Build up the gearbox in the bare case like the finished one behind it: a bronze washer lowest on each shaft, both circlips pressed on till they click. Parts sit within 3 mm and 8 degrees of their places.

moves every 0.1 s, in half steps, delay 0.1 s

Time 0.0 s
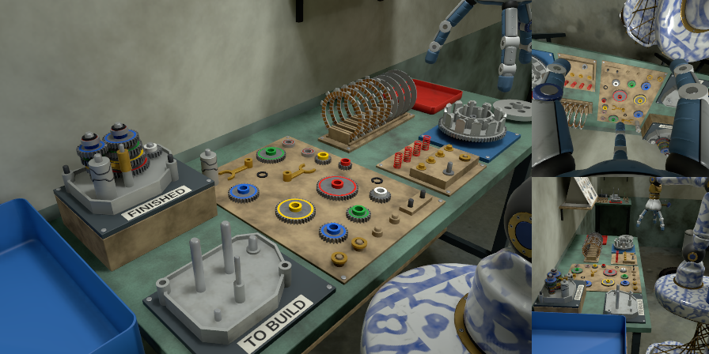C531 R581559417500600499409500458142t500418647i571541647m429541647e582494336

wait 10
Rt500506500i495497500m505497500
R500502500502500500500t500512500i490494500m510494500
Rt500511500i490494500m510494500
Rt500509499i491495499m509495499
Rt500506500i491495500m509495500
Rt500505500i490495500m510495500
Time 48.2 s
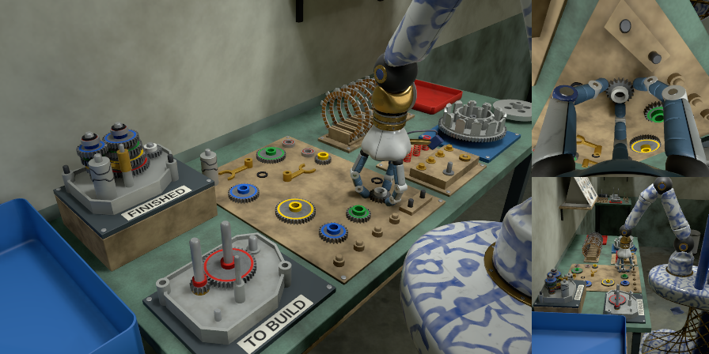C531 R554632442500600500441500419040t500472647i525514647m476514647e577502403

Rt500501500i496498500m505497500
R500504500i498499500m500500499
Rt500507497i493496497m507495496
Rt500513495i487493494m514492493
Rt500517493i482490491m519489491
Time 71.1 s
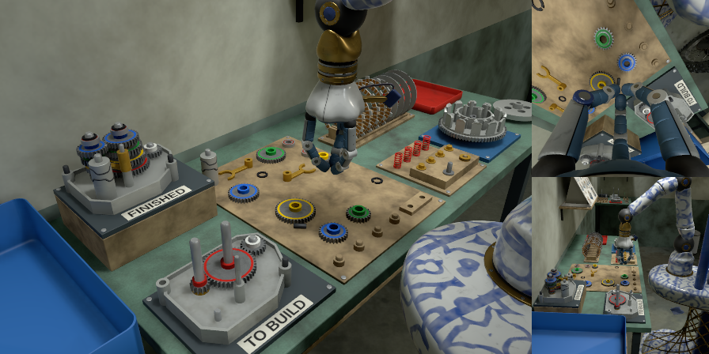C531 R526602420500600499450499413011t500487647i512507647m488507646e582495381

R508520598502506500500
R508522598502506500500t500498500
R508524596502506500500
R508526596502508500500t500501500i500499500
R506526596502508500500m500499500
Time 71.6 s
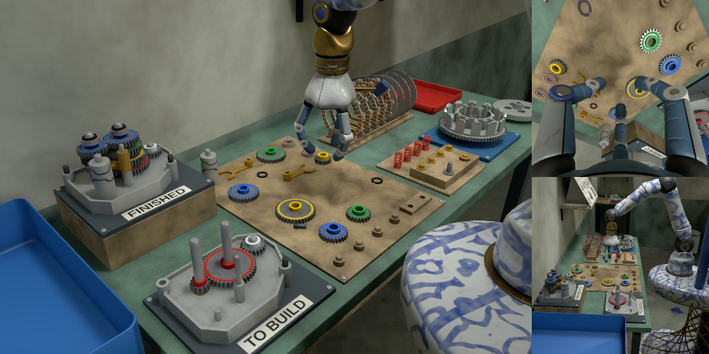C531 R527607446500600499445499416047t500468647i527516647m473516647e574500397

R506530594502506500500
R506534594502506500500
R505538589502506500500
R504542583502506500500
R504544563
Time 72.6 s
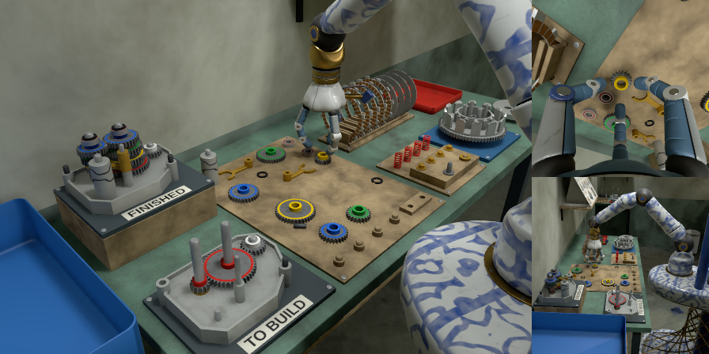C531 R529624482500600499438499422046t500469647i527515647m473515647e566520424

R502514498
R502526496
R502528496
R500526498t500503500i497498500m503499500
R500522500t500505500i495497500m505498500
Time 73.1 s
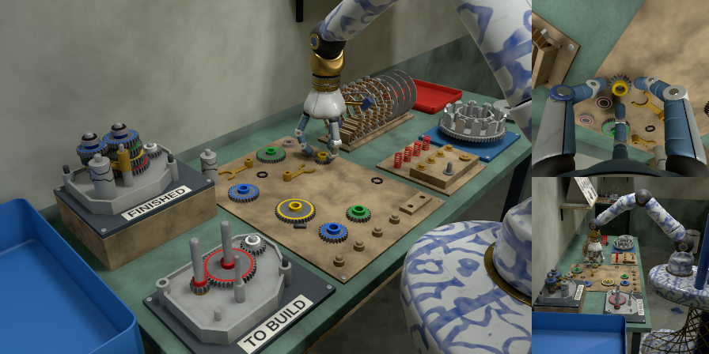C531 R529629482500600500438500422046t500469647i527515647m473515647e566521425

R500516500t500505500i495497500m505498500
Rt500505500i495497500m505497500
Rt500505500i495497500m505497500
Rt500505500i495497500m505497500
Rt500501499i498499499m501499499
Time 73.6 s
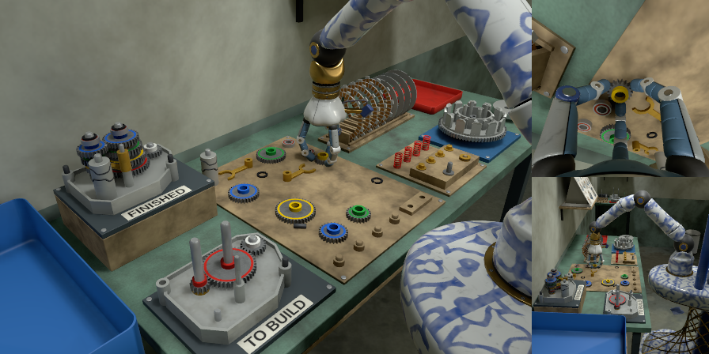C531 R529632482500600500438500422033t500476647i521512647m479513647e565522426

Rt500506497i492496496m508495496
Rt500511495i485492493m514491493
Rt500515494i481490490m519489490
R500500500i482490491
R500496500i483490491
R498478498
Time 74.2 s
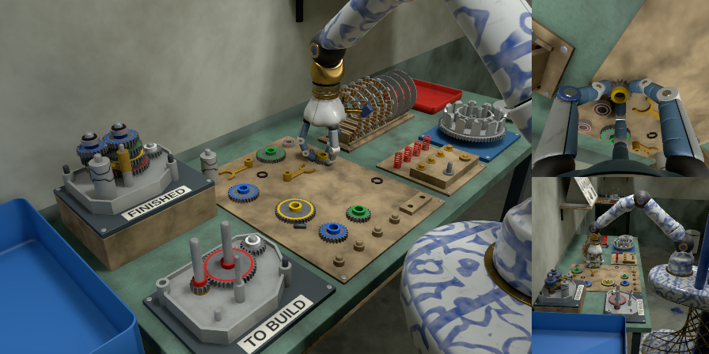C531 R529632482500600500438500422029t500477646i519511646m480512646e565522426

R495460491
R484448470500498500500
R470444448e494460451
R461446428500496500500
R454454416500494500500
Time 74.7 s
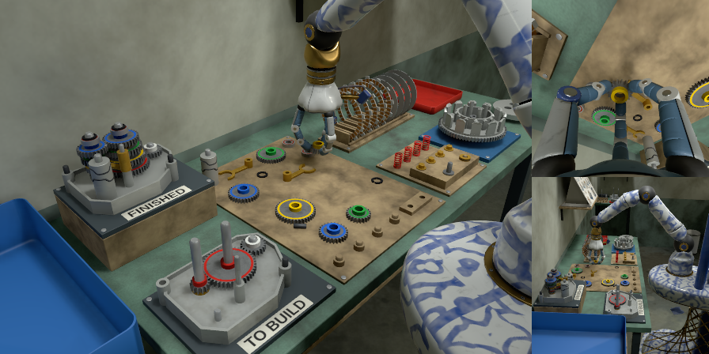C531 R525620473500600500439500421029t500477646i519511646m480512646e565516419

R451460411500492500500
R451466409498492500500
R449470407498492500500
R449472407498490500500m517488491
R449472407498490500500
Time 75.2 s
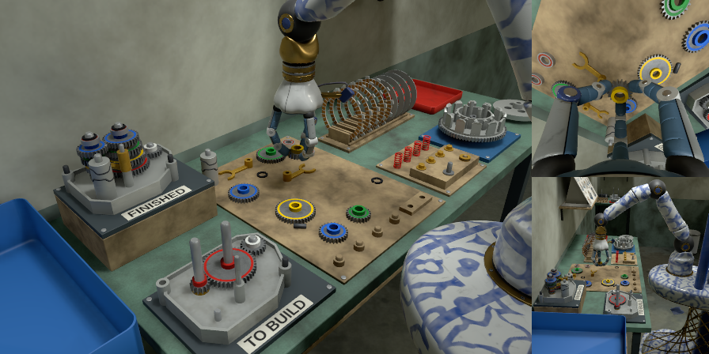C531 R512611448500600501445500416029t500477646i519511646m480512646e565506404

R449474407498492500500
R449476407500492500500
R449478407500490502500
R447480407498490502500
R447482407498492500500
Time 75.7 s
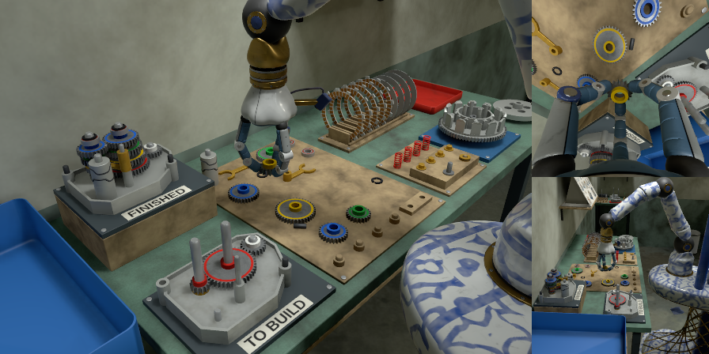C531 R498604422500600501453500412029t500477646i519511646m480511646e564502393

R448482405498492500500
R450484405498492500500
R450484405500492500500
R448488405500492502500
R448490405498492502500
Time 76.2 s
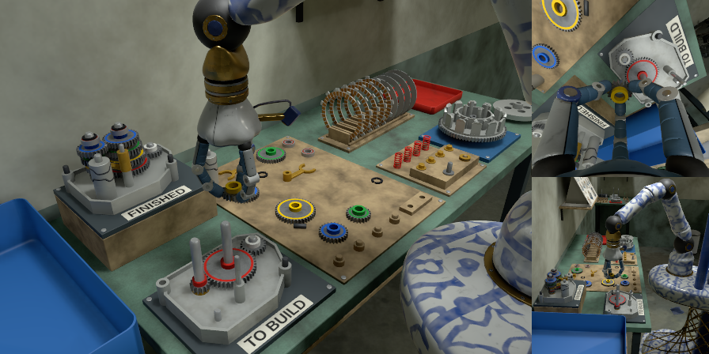C531 R484600395500600501460501409029t500477646i519511646m480511646e558503385

R451492409498494500500
R459500424500496500500
R469508442500496502500e473514478
R484506468
hold
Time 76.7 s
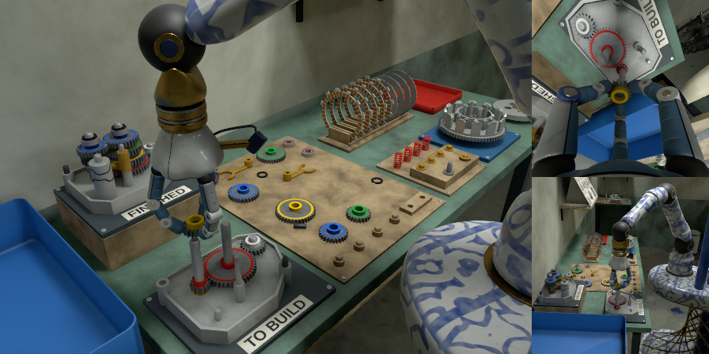C531 R473600375500600500464500407029t500477646i519511646m480511646e550507379

R500500502
R500500502
hold
R500508502
R500516502
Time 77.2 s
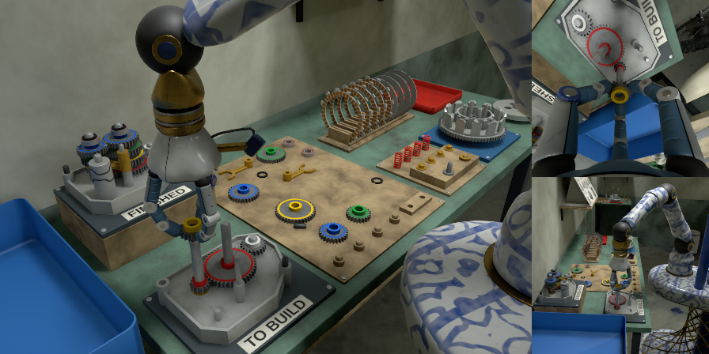C531 R473600374499600500464500407029t500477646i519511646m480511646e549507379

R500518500
R500518500
R500530500i484490492
R500542500
R500548500
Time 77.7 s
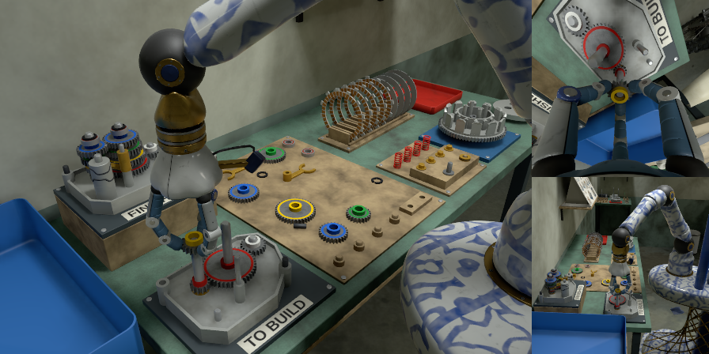C531 R473607374500600500464500407029t500477646i519511646m480511646e547509379

R500548500
R500546500
R500544500
R500530500
R500514500
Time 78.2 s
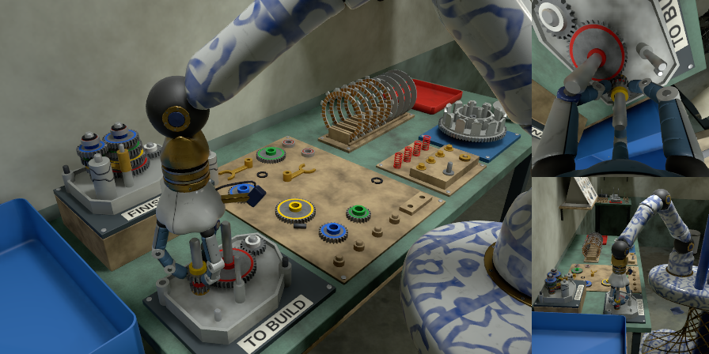C531 R473620374500600500464500407029t500477646i519511646m480511646e542513380

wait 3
Rt500507497i492495496m509494496
Rt500501500i499500500m501500500
R500496500t500499500i501500500m499500500
R500492500t500498500i501501500m499501500
R502476500t500498500i501501500m498501500
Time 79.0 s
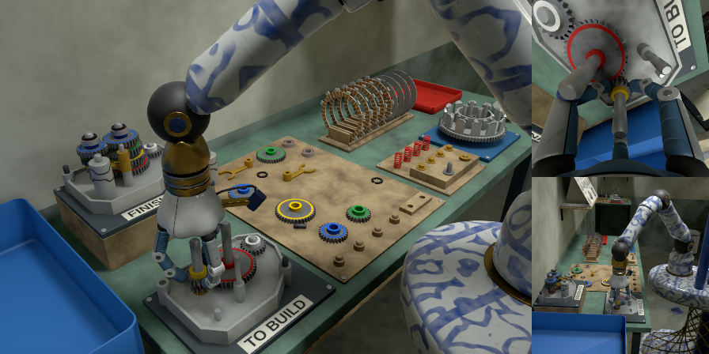C531 R473621374499600500464500407032t500475647i521511647m479512647e541513380

R502456500t500498500i502501500m498501500
R500432500t500497500i504502500m497502500
R500418502t500499500i503502500m498501500
R503428506t500494500i507504500m494503500
R510448513t500489500i510506500m490506500
